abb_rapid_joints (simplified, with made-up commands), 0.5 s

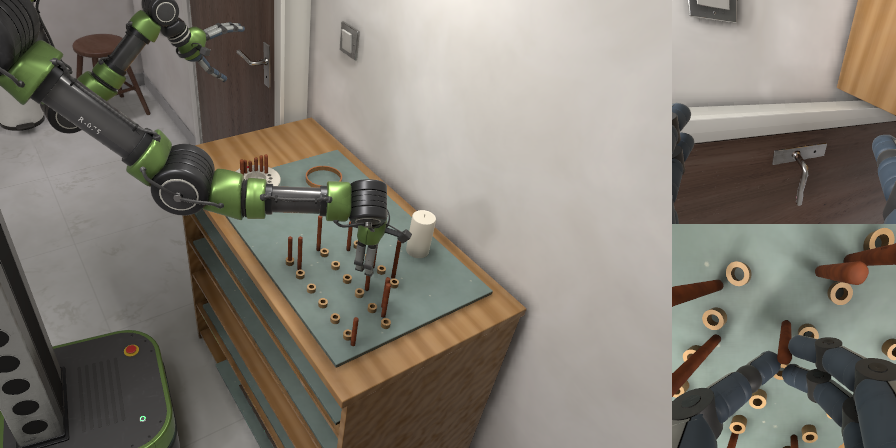R joints 20 39 51 38 -77 106, 701 -382 946, 0 0 -100, -66 -75 0, 3, tips 0 -11 146, 12 12 147, -12 6 146. L joints 12 2 132 0 -106 0, 576 326 1161, 91 19 -38, -37 -8 -93, 126, tips 0 75 145, 12 -74 147, -12 -74 147. Torso joints 731. Base. Camera 229 -1209 1825, 33 70 -63, 92 -37 6
T_ROB_R: MoveAbsJ [20.4,39.4,50.8,38.0,-76.9,106.0], v10, fine, tool0;
T_ROB_R: g_MoveTo 2.9;
T_ROB_R: Set_thumb [0.0,-11.2,145.9];
T_ROB_R: Set_index [11.5,12.1,146.7];
T_ROB_R: Set_middle [-11.5,5.5,146.3];
T_ROB_L: MoveAbsJ [12.2,2.1,132.2,0.3,-106.2,0.2], v10, fine, tool0;
T_ROB_L: g_MoveTo 126.1;
T_ROB_L: Set_thumb [0.0,75.2,145.4];
T_ROB_L: Set_index [11.5,-74.1,146.5];
T_ROB_L: Set_middle [-11.5,-74.1,146.5];
Set_torso [731.2];
Set_base [0.0,0.0,0.0];

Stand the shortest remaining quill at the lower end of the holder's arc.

T_ROB_R: MoveAbsJ [18.7,36.4,59.5,37.6,-81.9,108.9], v80, fine, tool0;
T_ROB_R: g_MoveTo 0.0;
T_ROB_R: Set_thumb [0.0,-6.2,144.9];
T_ROB_R: Set_index [11.5,8.7,146.4];
T_ROB_R: Set_middle [-11.5,7.8,145.5];
T_ROB_L: MoveAbsJ [12.3,2.1,132.2,0.3,-106.2,0.2], v10, fine, tool0;
